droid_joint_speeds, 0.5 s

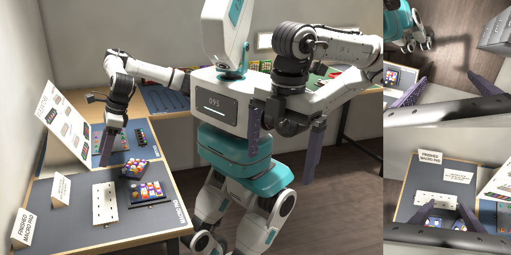R joints 114 35 -99 106 -90 91 93, 497 -166 952, 31 -15 -94, -41 -91 1, 80. L joints 3 135 16 94 137 -102 14, 343 398 1126, 0 0 -100, 0 100 0, 128. Torso joints 262. Base. Camera 857 723 1492, -58 -69 -43, -76 65 -1

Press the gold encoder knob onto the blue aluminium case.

done
